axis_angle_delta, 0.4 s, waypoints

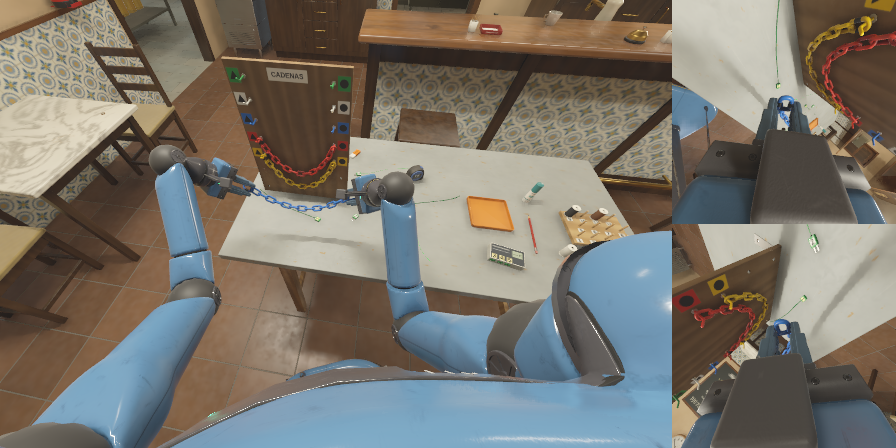R 572 -167 223, 62 25 -74, -75 -7 -66, 20. L 674 130 225, 26 -57 -78, 49 -62 61, 20. Base. Camera 101 -16 782, 56 -13 -82, -22 -98 0

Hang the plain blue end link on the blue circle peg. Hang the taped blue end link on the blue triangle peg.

right position: 4.1 3.4 8.5; rotation: -0.76 -0.55 0.34 21.5; gripper: 0.0
left position: 3.4 -0.7 8.5; rotation: 0.26 -0.86 -0.43 25.8; gripper: 0.0
base: 0.0 0.0 0.0
